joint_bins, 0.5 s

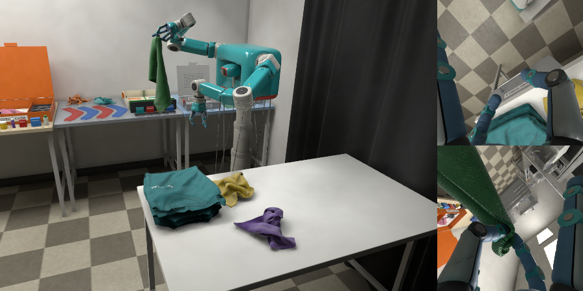R joints 87 47 -37 117 44 -105 64, 516 -150 1469, 91 3 -42, 42 2 91, 1, tips 0 -9 121, 85 0 117, 0 5 118, -75 0 122. L joints 53 42 -59 110 67 -95 74, 396 164 1028, 0 -1 -100, -100 -3 0, 40, tips 0 27 123, 95 0 110, 0 -26 123, -94 0 111. Torso joints 626. Base. Camera 1095 1731 1615, -43 -82 -39, -89 46 3

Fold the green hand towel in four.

128 128 128 128 128 128 128 0 128 128 128 128 128 128 128 128 128 128 128 128 128 128 128 128 128 128 128 80 128 128 128 128 128 128 128 128 128 128 128 128 128 88 128 128
